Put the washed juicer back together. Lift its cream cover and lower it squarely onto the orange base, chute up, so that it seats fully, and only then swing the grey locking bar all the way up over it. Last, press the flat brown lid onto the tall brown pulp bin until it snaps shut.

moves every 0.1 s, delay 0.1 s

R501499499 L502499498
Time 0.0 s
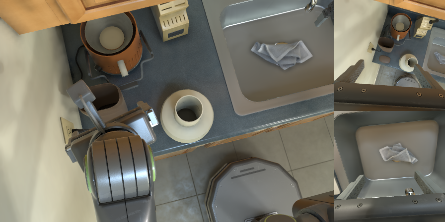C579 R639765381500600500403500474110e665735317 L476645276478590538589503545110e501625189

L502501499
L504507504501501498500
L508517513502503494500
L512528521503505491500
L517538527504506487500
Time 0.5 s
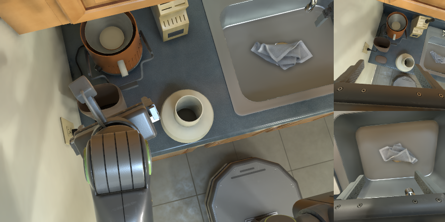C579 R639764381500600500403500474110e665735317 L478650280485590540591497542110e499627190

L524547531505507482500
L530553532507506477500
L537557531508503473500
L541558527508499469500
L544556522508495465500
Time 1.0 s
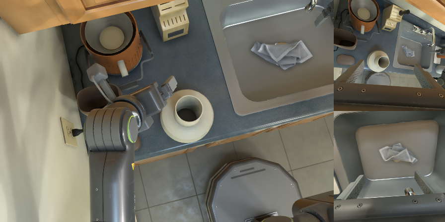C579 R639765381500600500403500474110e665735317 L493679298525583549584456532110e488638197

L543553516507490462500e480543504
L538549510506485461500e483548498
L531545504503479461500e487551492
L522542498499475461500e492554484
L513542492496472463500
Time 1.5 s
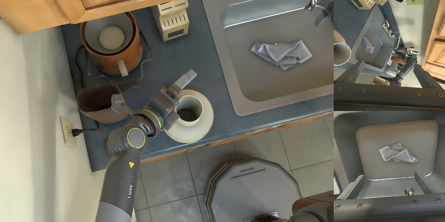C579 R639765381500600500403500474110e665735317 L513707307557545569522411540110e478662198

L506543486493469465500
R502499499 L501543480490469468500
L498544474487470472500
L498544470485472476500
L499542467484475479500
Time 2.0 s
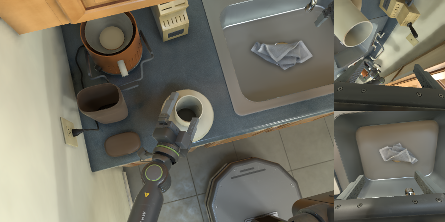C579 R639765381500600500403500474110e665735317 L514733298531531590443430544110e480689183

L500537466484478482500
L502531468486482485500
L504525472488486488500
L504518478491490492500
L503509486494495496500
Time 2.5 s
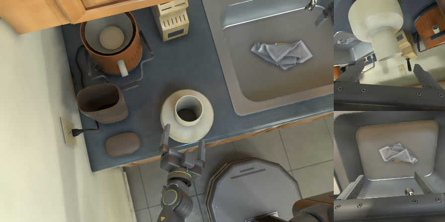C579 R639765381500600500403500474110e665735317 L515751282511548587413462531110e489699169

L502503493497498498500
hold
hold
hold
hold
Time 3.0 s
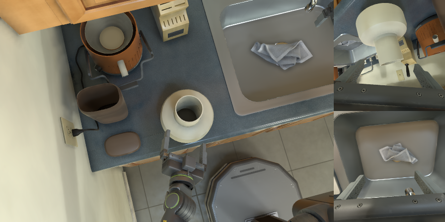C579 R639765381500600500403500474110e665735317 L515753280509551586411466530110e490700167

hold
L501501501502496497500
L502506504503491493500
L504510506504488491500
L506512507505487490500
L507514509505486489500
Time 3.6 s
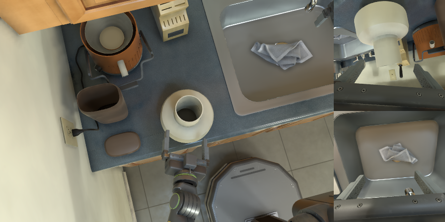C579 R639765381500600500403500474110e665735317 L516757282502546589404475515110e499716163

L507516512505486490500
L506518514506486490500
L506519515506487490500
L505519518506488492500
L504517522505490494500
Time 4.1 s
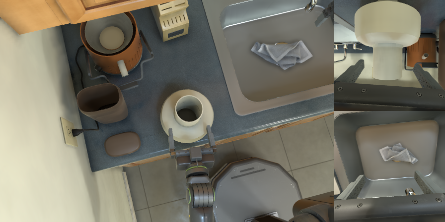C579 R639765381500600500403500474110e665735317 L519767290486537592401494488110e530748165

L500513526503494496500
L496509528501497498500
L494506527
L495504522
L498502512
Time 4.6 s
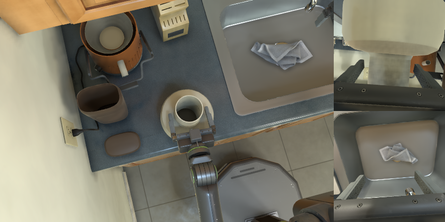C579 R639765381500600500403500474110e665735317 L517773305480534592402500479110e543761182

hold
hold
L501498498500500500460
L500499499500500500460
L500500499500500500460
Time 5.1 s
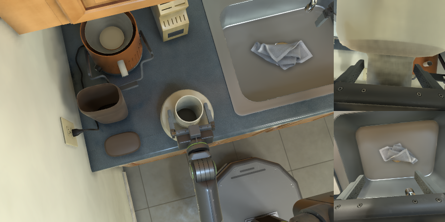C579 R639765381500600500403500474110e665735317 L517774307481534592402500479110e543763185

hold
L501499499
L501498499500500500460
L501499499500500500490
L501499499500500500490
L501499499500500500490
hold
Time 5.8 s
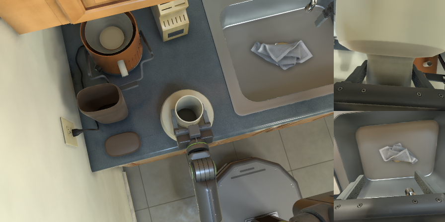C579 R639765381500600500403500474110e665735317 L517774307481534592402500479087e543763185

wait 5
L501498498
hold
hold
hold
L500482500
L499465503500501500500
L495455508
L491451512501502500500
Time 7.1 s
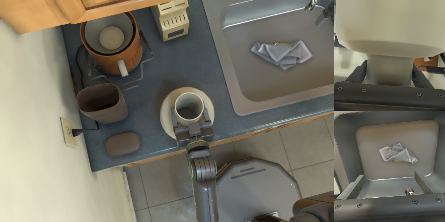C579 R639765381500600500403500474110e665735317 L516764308481535592402500480087e538761186

L488449516
L485451518501501501500
L484453519501501501500
L483454520
L481455522501499500500
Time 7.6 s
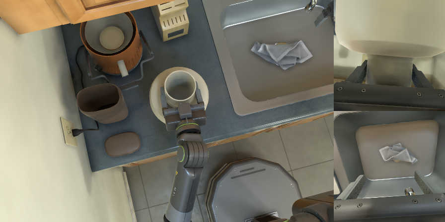C579 R639765381500600500403500474110e665735317 L508738318484535592402500483087e509751199

L478458524501497501500
L475462526500496501500
L473467527500495500500
L473473525501494500500
L476481521501494501500
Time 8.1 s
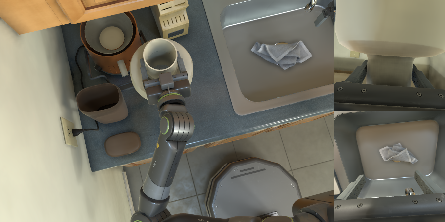C579 R639765381500600500403500474110e665735317 L494719333478535591403500476087e492736219

L487489511
L498495502
hold
L502499497
L500499500500499500500
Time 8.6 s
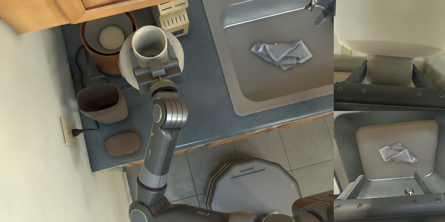C579 R639765381500600500403500474110e665735317 L488715338474534590404500472087e491734226

L489496509500496500500
L478494519500493500500
L469498526500490500500
L464502529501487500500
L463506530501487500500
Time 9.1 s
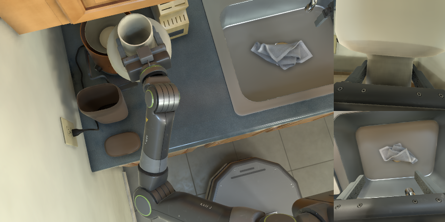C579 R639765381500600500403500474110e665735317 L477715347463535586408500460087e494735236

L463508529500488500500
L464506530500490501500
L466503530500492501500
L470503527500495500500
L476506522500497500500
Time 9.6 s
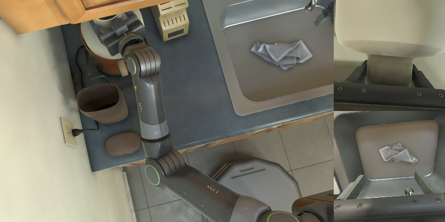C579 R639765381500600500403500474110e665735317 L456720365447534578417500444087e501733256

L487513512501498500500
L496519504
L501521499
L502518498
L502513498
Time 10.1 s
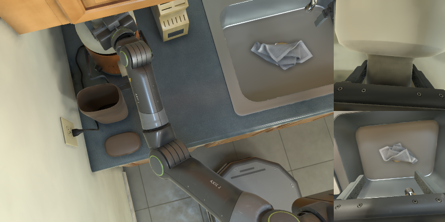C579 R639765381500600500403500474110e665735317 L450730371445534577419500442087e504731262

L502509498
L502506498
L502504498
L502503498
L501503499499499499500
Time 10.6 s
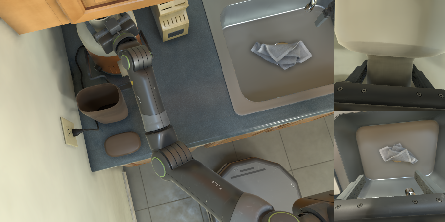C579 R639765381500600500403500474110e665735317 L450734371445533577419500442087e505734261

hold
hold
L501503499499500499524
hold
hold
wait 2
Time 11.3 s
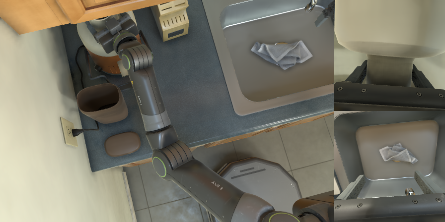C579 R639765381500600500403500474110e665735317 L450734371445533577419500442089e505734261

hold
hold
hold
L503498496
L511496486
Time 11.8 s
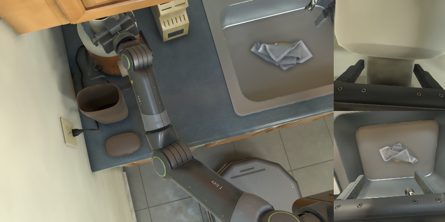C579 R639765381500600500403500474110e665735317 L450735371445534576419500442110e505734261

L520495474500500500460
L526496463499499499460
L530499458498499498460
L532507458495498497500
L532515458493497495460
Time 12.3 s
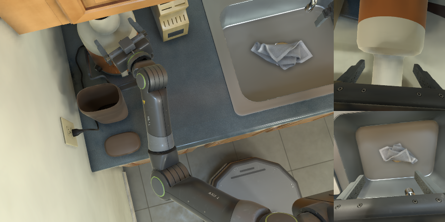C579 R639764381500600500403500474110e665735317 L462735354445537575420500441100e504742248

L529521459493496494460
L527524458493495494460
L524526457493493494460
L520528457494492494460
L516529457495491495465
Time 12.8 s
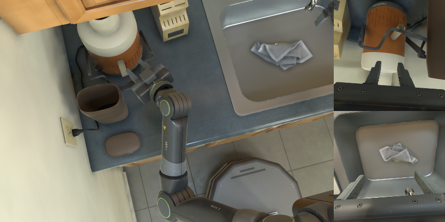C579 R639765381500600500403500474110e665735317 L476747331443552563426500433028e509751232

L513530459496491496500
L509527465497492498500
L506521472498493498500
L503511484499495499500
hold
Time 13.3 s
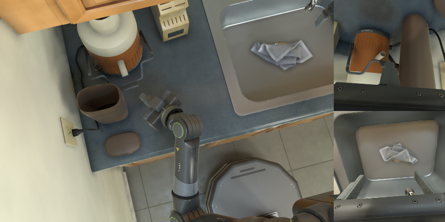C579 R639765381500600500403500474110e665735317 L481761312437559551437500423000e518758217

L501500500
hold
L500500500
L493506505
L486512511
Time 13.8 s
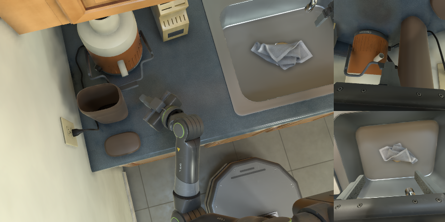C579 R639765381500600500403500474110e665735317 L480762313437559551437500422000e519759217

L484510514
L487504513
L492494511
L496484509
L497476510
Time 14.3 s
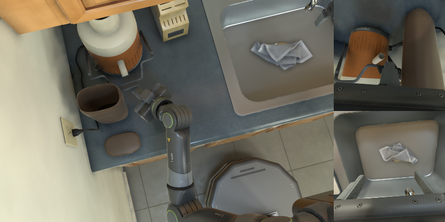C579 R639765381500600500403500474110e665735317 L473765320437559550437500422000e516757222

L495470514
L494469518
L493469521
L492470523
L491472524
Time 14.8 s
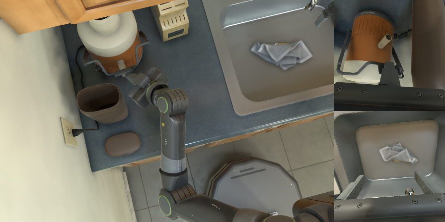C579 R639764381500600500403500474110e665735317 L470751329437559550437500422000e510751234

L490475526
L490477526
L490481525
L491484523
L493488518
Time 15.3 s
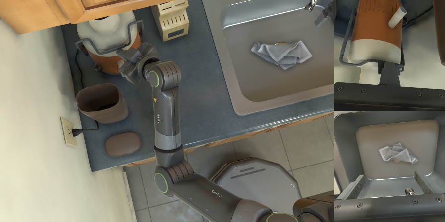C579 R639765381500600500403500474110e665735317 L464739343437559550437500422000e507742250

L494491515
L496494512
L497494511
L499496506
hold
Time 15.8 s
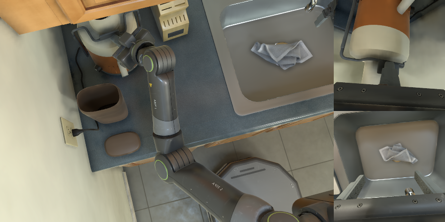C579 R639765381500600500403500474110e665735317 L461736351437559550438500422000e507737259

hold
hold
L512498491501499500500
L522501480501497500540
L525513470499493499540
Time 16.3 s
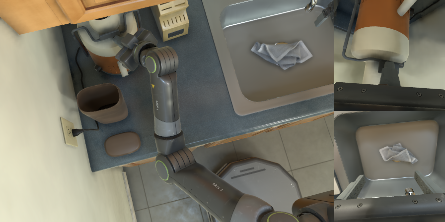C579 R639765381500600500403500474110e665735317 L464736349437559550438500421000e508738259

L523524464499488498540
L518531462499485498540
L514535463499484498540
L512536463499483497540
L511536462499483497540
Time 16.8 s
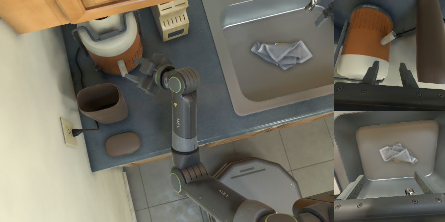C579 R639765381500600500403500474110e665735317 L474751330429562532459501409052e518751249

L510535462499484498540
L509535462499484498532
L508535461499483498500
L506535461499483499500
L505534462500484499500
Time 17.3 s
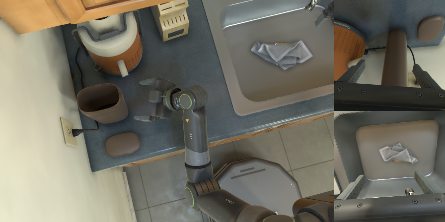C579 R639765381500600500403500474110e665735317 L478771310425565508490501400106e529761238

L504534462500485499500
L503533462499485499500
L502531463500485499500
L501527468500487499500
L500521475500490499500
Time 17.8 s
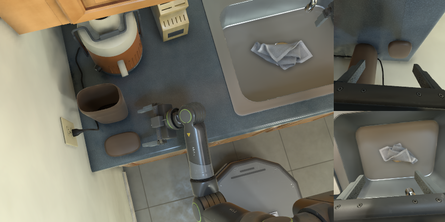C579 R639765381500600500403500474110e665735317 L479789289427567486519500402106e535765227

L500511486
L500502495500499500500
L501499499
hold
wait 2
L489503496499500502500
